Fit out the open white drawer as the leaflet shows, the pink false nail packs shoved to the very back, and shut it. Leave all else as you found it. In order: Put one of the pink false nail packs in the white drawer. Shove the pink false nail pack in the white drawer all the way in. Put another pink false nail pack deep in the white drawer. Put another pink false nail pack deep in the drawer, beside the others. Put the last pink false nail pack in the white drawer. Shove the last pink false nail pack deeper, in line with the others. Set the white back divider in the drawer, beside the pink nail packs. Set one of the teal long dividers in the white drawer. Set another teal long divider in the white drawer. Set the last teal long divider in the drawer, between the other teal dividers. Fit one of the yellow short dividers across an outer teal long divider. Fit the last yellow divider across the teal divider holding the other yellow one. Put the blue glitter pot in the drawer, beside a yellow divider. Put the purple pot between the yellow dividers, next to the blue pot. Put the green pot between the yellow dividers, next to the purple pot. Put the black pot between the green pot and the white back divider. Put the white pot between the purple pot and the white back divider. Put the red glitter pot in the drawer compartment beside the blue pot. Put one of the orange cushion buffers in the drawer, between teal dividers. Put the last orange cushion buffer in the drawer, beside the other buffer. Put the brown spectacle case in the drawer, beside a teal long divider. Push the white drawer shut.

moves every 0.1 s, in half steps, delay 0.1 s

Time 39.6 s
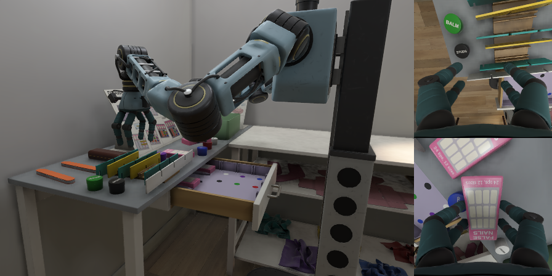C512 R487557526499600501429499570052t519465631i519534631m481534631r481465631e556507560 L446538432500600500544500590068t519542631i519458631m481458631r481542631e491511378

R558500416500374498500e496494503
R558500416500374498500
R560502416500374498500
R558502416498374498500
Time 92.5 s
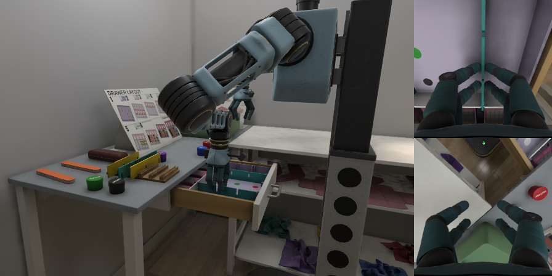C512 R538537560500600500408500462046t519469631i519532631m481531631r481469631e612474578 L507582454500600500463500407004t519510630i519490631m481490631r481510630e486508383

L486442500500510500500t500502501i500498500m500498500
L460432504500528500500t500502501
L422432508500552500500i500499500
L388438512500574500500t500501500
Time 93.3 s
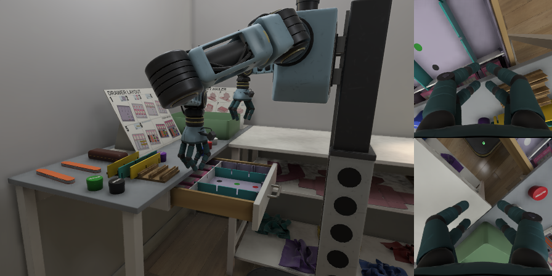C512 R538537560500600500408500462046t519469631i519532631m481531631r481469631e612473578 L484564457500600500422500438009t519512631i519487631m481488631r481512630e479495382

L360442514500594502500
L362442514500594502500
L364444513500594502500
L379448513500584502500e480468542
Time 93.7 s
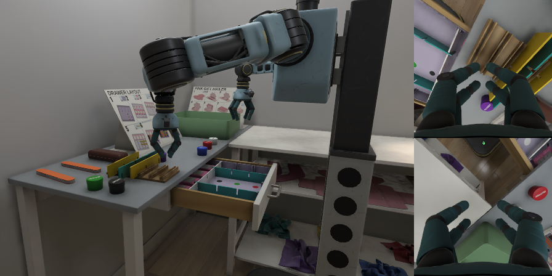C512 R538537560500600500408500462046t519469631i519532631m481531631r481469631e612473578 L460554460501600500401501488009t519512631i519487631m481488631r481513630e476489386

L404460509500566502500
L436474506500546502500
L468486501
L488494500
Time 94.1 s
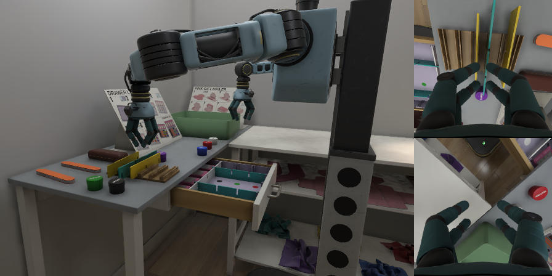C512 R538537560500600500408500462046t519469631i519532631m481531631r481469631e612473578 L442547462501600500404501529009t519512631i519487631m481488631r481513631e473484392

hold
hold
hold
L497500484
L490500465
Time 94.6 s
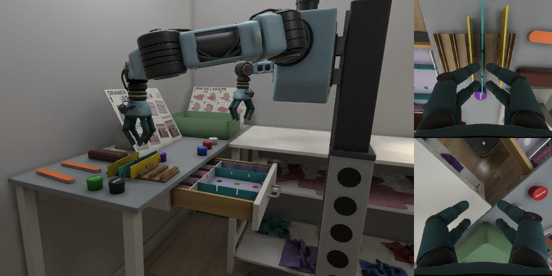C512 R538537560500600500408500462046t519469631i519532631m481531631r481469631e612473578 L440546462500600500406500533009t519512631i519487631m481488631r481513631e472484393

L482500436500500502500
L474498413
L474498415
L479500432
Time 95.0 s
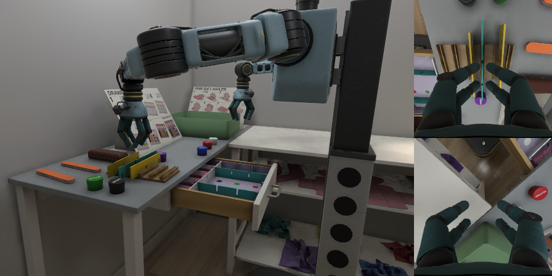C512 R538537560500600500408500462046t519469631i519532631m481531631r481469631e612473578 L437546454500600500406499533009t519512631i519487631m481488631r481513631e474483386

L490500461
hold
hold
hold
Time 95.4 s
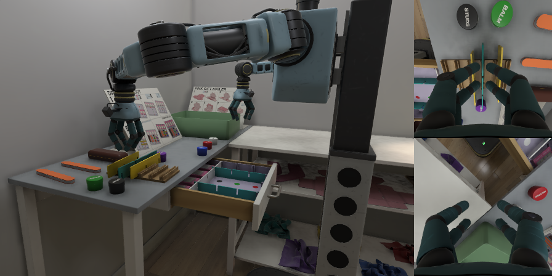C512 R538537560500600500408500462046t519469631i519532631m481531631r481469631e612473578 L435546445500600500406500533009t519512631i519487631m481488631r481513631e476483381

hold
L506498513
L511498533
L522500561
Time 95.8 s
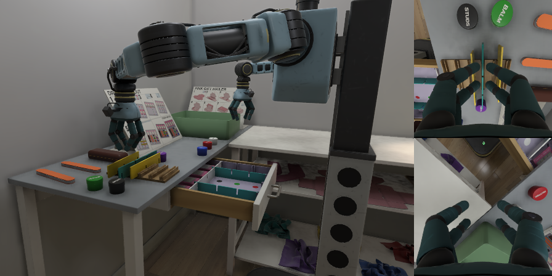C512 R538537560500600500408500462046t519469631i519532631m481531631r481469631e612473578 L435546446500600500406500533009t519512631i519487631m481488631r481513631e476483381

L529500580500498500500e481502558
L529500578
L524498561
L516498536
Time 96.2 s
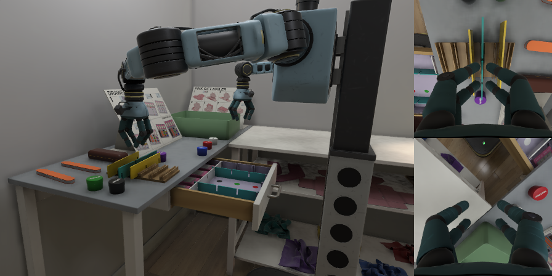C512 R538537560500600500408500462046t519469631i519532631m481531631r481469631e612474578 L439546457500600500406500533009t519512631i519487631m481488631r481513631e473483389

L508498515
hold
hold
hold
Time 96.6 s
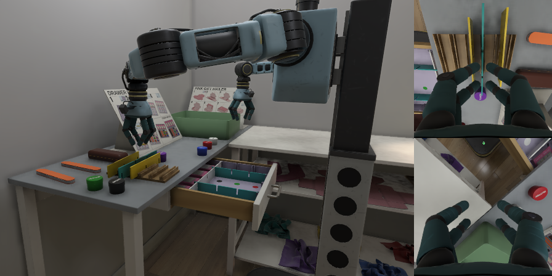C512 R538537560500600500408500462046t519469631i519532631m481531631r481469631e612474578 L440546462500600500405500532009t519512631i519487631m481488631r481513631e472484392

L502514500
L502528498
L502548498
L502556498
L502552498500502500500
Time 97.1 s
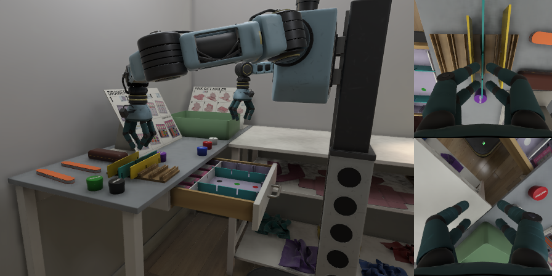C512 R538537560500600500408500462046t519469631i519532631m481531631r481469631e612474578 L440550462500600500405500532009t519512631i519487631m481488631r481513631e473485393

L502538500
L502526498
L502520498
L500518498
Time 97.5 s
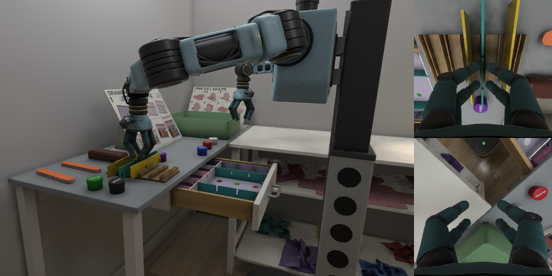C512 R538537560500600500408500462046t519469631i519532631m481531631r481469631e612474578 L440558462500600500406500533009t519512631i519487631m481488631r481513631e473488394

L502518498
hold
L504506499
hold
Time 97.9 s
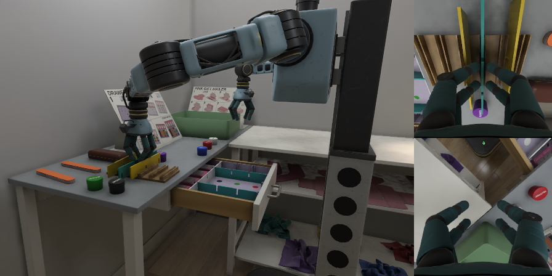C512 R538537560500600500408500462046t519469631i519532631m481531631r481469631e612474578 L440561462500600500406500533009t519512631i519487631m481488631r481513631e473490394

hold
hold
Lt500496500i500505500m500504500r500496500
hold
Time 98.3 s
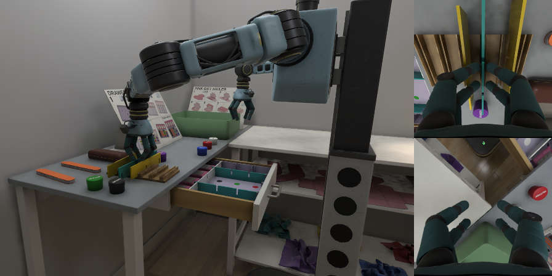C512 R538537560500600500408500462046t519469631i519532631m481531631r481469631e612474578 L441561462500600500406500533009t519512631i519487631m481488631r481513631e474490394

Lt500496500m500504500
Lt500496500i500505500m500504500r500496500
Lt500501500i500500499m500504500
Lt500495498i500509496m500508497r500493497
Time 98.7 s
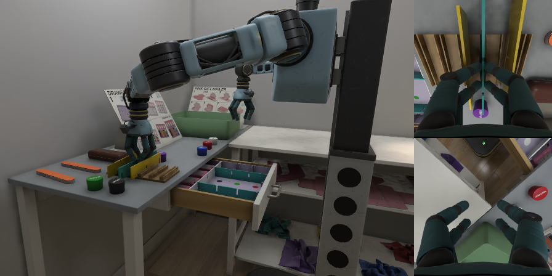C512 R538537560500600500408500462046t519469631i519532631m481531631r481469631e612474578 L441561462500600500406500533001t519509631i519491632m481491631r481509631e474490394

Lt500485492i500524486m500523487r500478487
Lt500475485i500536474m500534474r500465475
Lt500474482i500537470m500537470r500463471
Lt500475483i500537471m500536471
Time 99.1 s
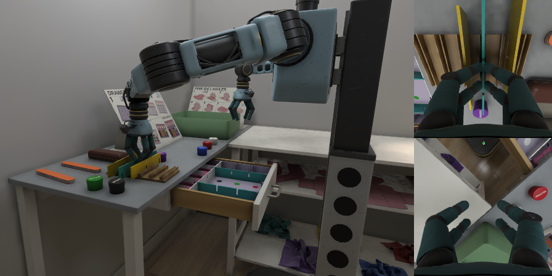C512 R538537560500600500408500462046t519469631i519532631m481531631r481469631e612474578 L441561462500600500406500533000t519507630i519493630m481494630r481507630e474490394

hold
Lt500476484
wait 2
L502484498
L502466498
L502438498
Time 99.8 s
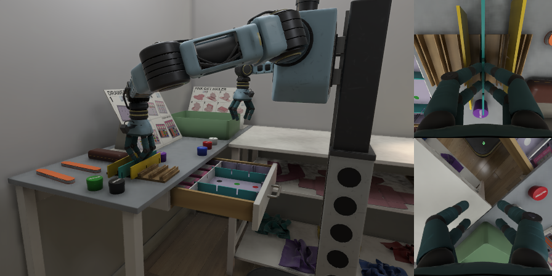C512 R538537560500600500408500462046t519469631i519532631m481531631r481469631e612474578 L441560462500600500406500533000t519507630i519494630m481494630r481507630e474490394

L508420499500504500500
L531426503500518500500
L562450506500534500500
L597480511500554500500e502490486
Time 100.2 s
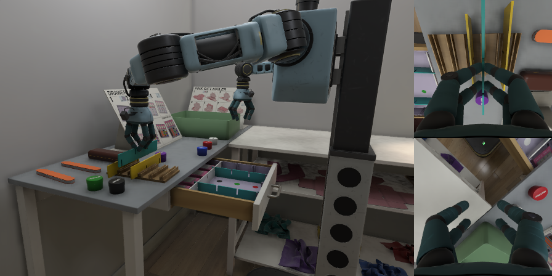C512 R538537560500600500408500462046t519469631i519532631m481531631r481469631e612474578 L442549462500600500407499536000t519507630i519494630m481494630r481507630e473486392

L620504513498568500500e502498489
L636518517498576498500
L640524516500580498500
L643524518500582498500
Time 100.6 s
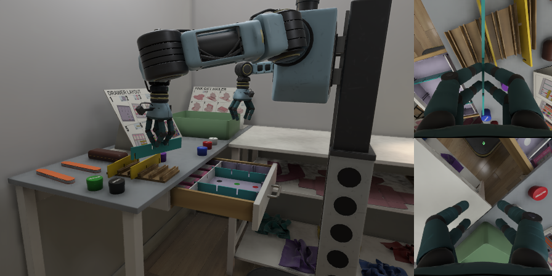C512 R538537560500600500408500462046t519469631i519532631m481531631r481469631e612473578 L460548465499600500425499566000t519507630i519494630m481494630r481507630e473485390

L643524518500582498500
L643524518500582498500
L643524518500580498500
L643524518500580498500
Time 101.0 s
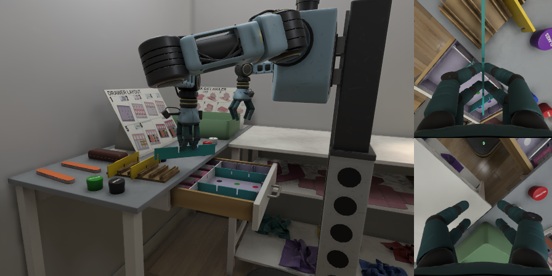C512 R538537560500600500408500462046t519469631i519532631m481531631r481469631e612474578 L483552468499600500463500593000t519507630i519494630m481494630r481507630e473488393

L642524516500580498500
L638526517500580498500
L630530514500574498500
L601546512500558498500
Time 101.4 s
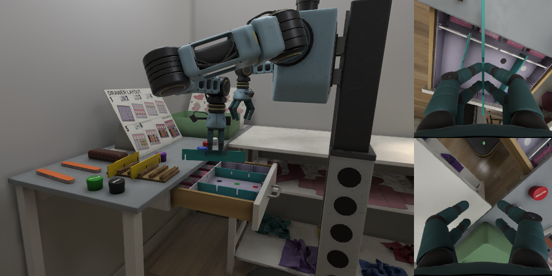C512 R538537560500600500408500462046t519469631i519532631m481531631r481469631e612474578 L507556471499600500510500600000t519507630i519494630m481494630r481507630e473493403

L570562507502538498500
L537564502502520498500
L514554498
L504534497
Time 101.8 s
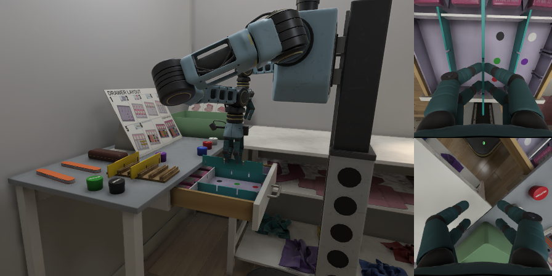C512 R538537560500600500408500462046t519469631i519532631m481531631r481469631e612474578 L521565473500600500536501593000t519507630i519494630m481494630r481507630e476499413

hold
Lt500476485
hold
hold
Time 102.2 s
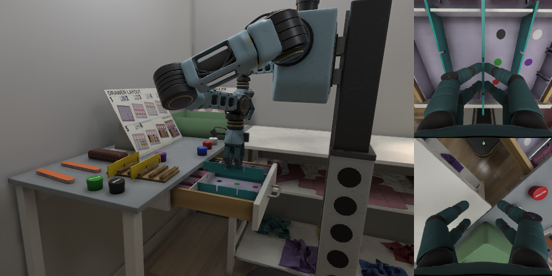C512 R538537560500600500408500462046t519469631i519532631m481531631r481469631e612474578 L521570473500600500537500593000t519507630i519494630m481494630r481507630e477500413

L501502496
L501506494
L501510494500502502500
L501512496
L502512498
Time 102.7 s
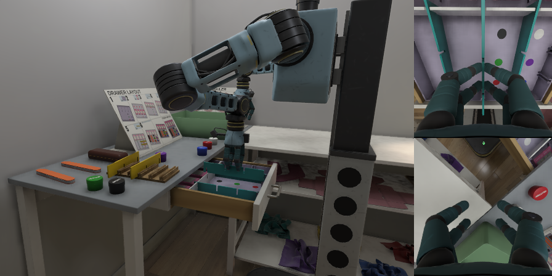C512 R538537560500600500408500462046t519469631i519532631m481531631r481469631e612474578 L521571472500600500537500593000t519507630i519494630m481494630r481507630e477501412

L502512498500500500500
L502512498
L502514498
L502514498
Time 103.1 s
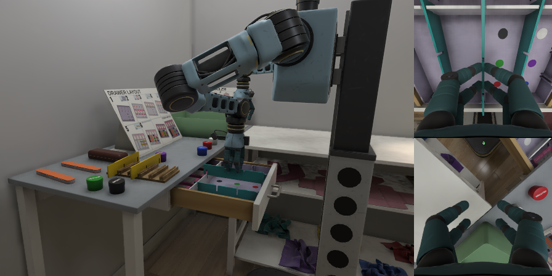C512 R538537560500600500408500462046t519469631i519532631m481531631r481469631e612474578 L521573472499600500538500593000t519507630i519494630m481494630r481507630e477501413

L502514498
L502514498
L502514498
L502514498
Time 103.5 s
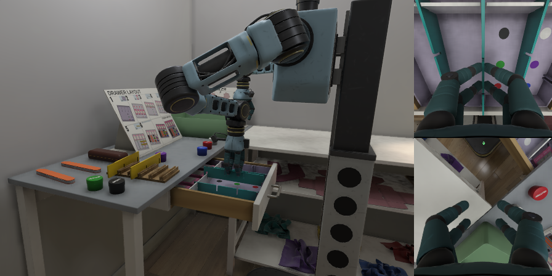C512 R538537560500600500408500462046t519469631i519532631m481531631r481469631e612474578 L522575472499600500538500593000t519507630i519494630m481494630r481507630e478502413

L502514498
L502514498
L502514498
L502514498
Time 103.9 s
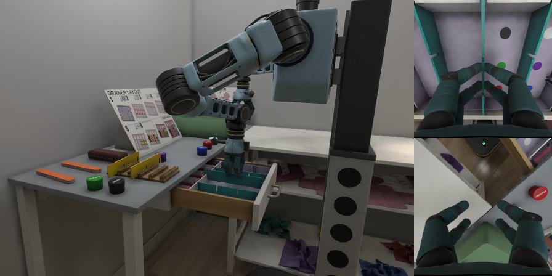C512 R538537560500600500408500462046t519469631i519532631m481531631r481469631e612474578 L522578472499600500538500593000t519507630i519494630m481494630r481507630e478503413

L502514498
L502514498
L502514498
L502516498
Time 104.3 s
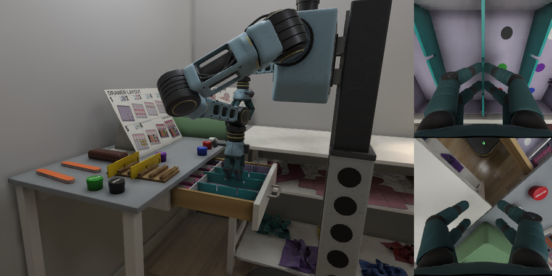C512 R538537560500600500408500462046t519469631i519532631m481531631r481469631e612474578 L522580472499600500538500593000t519507630i519494630m481494630r481507630e479504413

L500516498
L500516498
L502500498t500477486m500536470r500464471
hold
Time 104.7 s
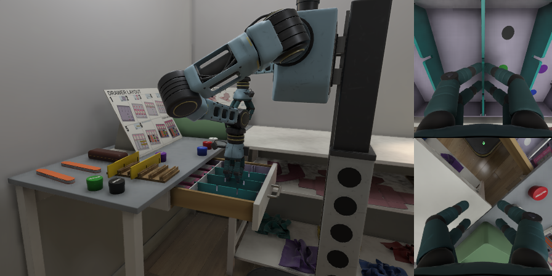C512 R538537560500600500408500462046t519469631i519532631m481531631r481469631e612473578 L522582472500600500538500593000t519507630i519494630m481494630r481507630e479505413

Lt500476484m500535471r500465472
hold
hold
hold
L500500498t500481489i500530480m500529480r500472481
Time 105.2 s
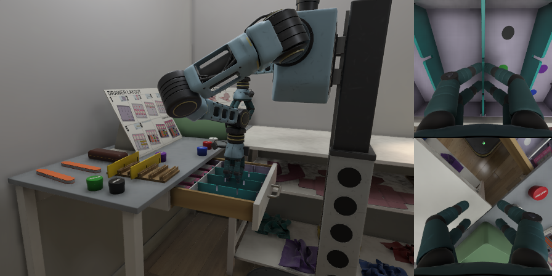C512 R538537560500600500408500462046t519469631i519532631m481531631r481469631e612474578 L522582472500600500538500593000t519507630i519494630m481494630r481507630e479505413

Lt500493497i500511495m500511495r500489495
Lt500501500i500499500m500499500r500501500
Lt500503500i500497500m500497500r500503500
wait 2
L500498498
L502484498
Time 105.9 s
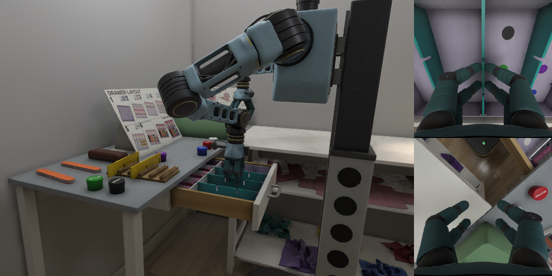C512 R538537560500600500408500462046t519469631i519532631m481531631r481469631e612474578 L522582472500600500538500593004t519510630i519490631m481491630r481510630e479505413

L499468496
L491448495500494500500
L474436492500484500500i500498500m500498500
L437436486500460500500t500501501r500501501
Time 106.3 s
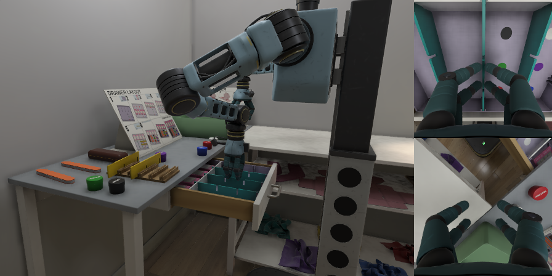C512 R538537560500600500408500462046t519469631i519532631m481531631r481469631e612474578 L521577472500600500537500593004t519510630i519490630m481491630r481511630e478503413

L401444477500438500500t500502501i500498501m500497501r500502501
L374448473500422500500i500498501
L366452471500416500500
L364452471500414500500t500501500i500499500
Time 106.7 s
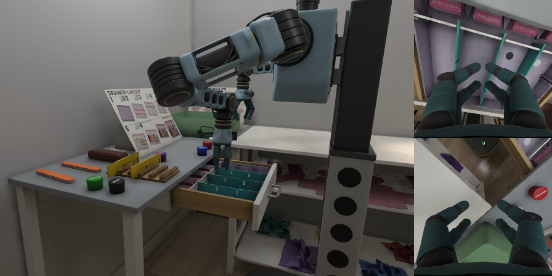C512 R538537560500600500408500462046t519469631i519532631m481531631r481469631e612474578 L508567470500600500508500600007t519512631i519488631m481488631r481512631e475497402

L364452471500414500500
L364450471500416500500
L363450469500416502500
L363452469500414502500
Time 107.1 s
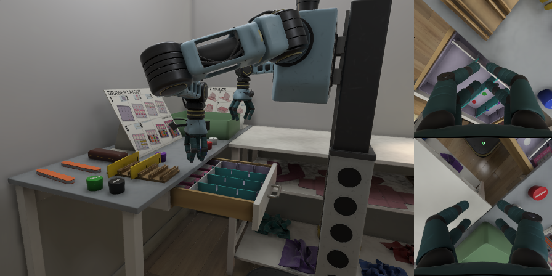C512 R538537560500600500408500462046t519469631i519532631m481531631r481469631e612474578 L484559465500600500459500591009t519512631i519487631m481488631r481512631e475490390

L363452469500414502500
L368452470500416500500
L376454473500422500500
L401464477500438500500
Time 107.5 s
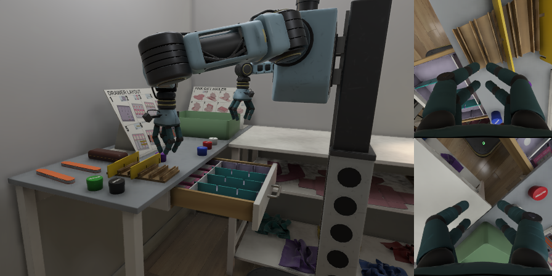C512 R538537560500600500408500462046t519469631i519532631m481531631r481469631e612474578 L461551460500600501420500560009t519513631i519487631m481488631r481512631e475486385

L431474485500456502500
L462486492500476502500
L483492495
hold
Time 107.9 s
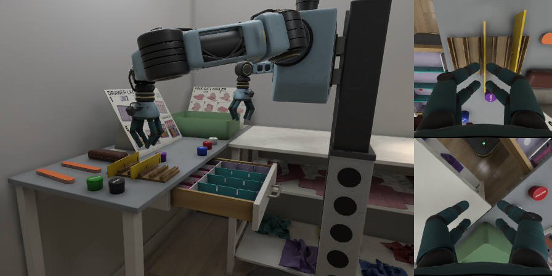C512 R538537560500600500408500462046t519469631i519532631m481531631r481469631e612473578 L447546458501600501406500534009t519513631i519487631m481488631r481512631e474484386

hold
L502500500
hold
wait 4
L504512497
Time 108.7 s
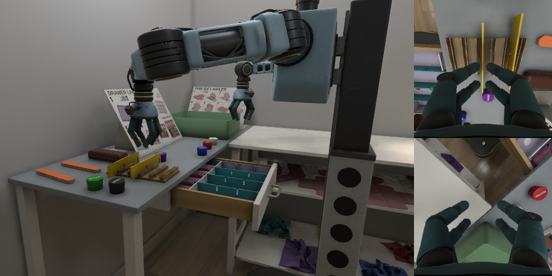C512 R538537560500600500408500462046t519469631i519532631m481531631r481469631e612473578 L446546458500600501405500533009t519513631i519487631m481488631r481512631e474484386

L504526497
L504544497498498500500
L502554500
L502556500
